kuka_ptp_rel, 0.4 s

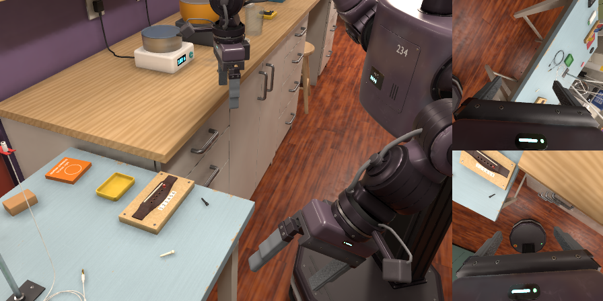R joints 137 7 -122 81 -75 50 157, 510 -40 208, 0 0 -100, 0 -100 0, 110. L joints 11 93 4 112 -68 0 20, 516 414 138, 57 -9 -82, 82 -3 57, 110. Torso joints 585. Camera 676 731 600, -17 -80 -58, -98 20 0

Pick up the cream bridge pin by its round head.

R: PTP_REL {A1 -0.19, A2 0.06, A3 0.11, A4 0.19, A5 0.14, A6 -0.28, A7 0.25}
L: PTP_REL {A1 6.22, A2 -11.95, A3 -2.75, A4 5.60, A5 1.70, A6 -11.45, A7 -19.58}
SET_torso({t1 1.8})
